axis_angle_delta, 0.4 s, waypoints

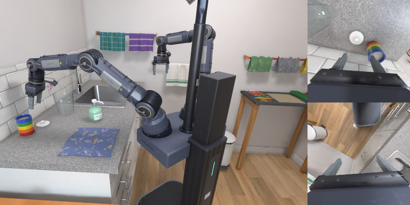R 429 -170 1154, 0 0 -100, 0 100 0, 110. L 525 643 1051, 13 22 -97, -86 51 0, 72. Base. Camera -564 657 1451, 73 -56 -39, -60 -80 3

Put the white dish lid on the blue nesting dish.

right position: 0.0 0.0 0.0; rotation: 0.68 -0.72 0.13 0.1
left position: 0.9 -1.3 -3.8; rotation: -0.07 0.08 0.99 1.3; gripper: 6.4
base: 0.0 0.0 0.0
